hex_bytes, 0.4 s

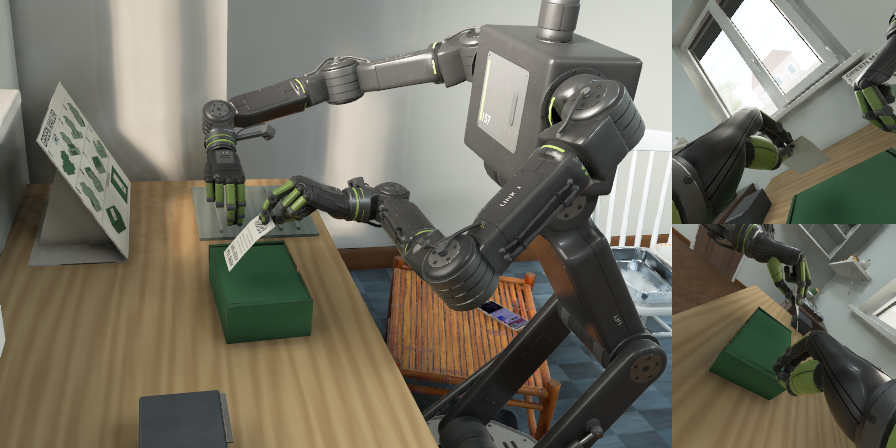R -156 618 1316, 8 95 -30, 24 -31 -92, 0, tips 16 43 123, 24 52 126, 5 49 125, -10 41 60, -21 41 54. L -78 548 1172, -79 57 -24, 55 82 15, 0, tips 16 -44 124, 25 -52 125, 6 -53 124, -10 -43 56, -22 -42 51. Base. Camera 739, 3 42 91, 100 -7 0

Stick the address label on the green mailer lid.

7FF7FB800800800800FFF8008008007F87F47F88008008008057FA80D8008008009DC8887D4800800800FFF800800800800800800800800800800800800800800800800800800
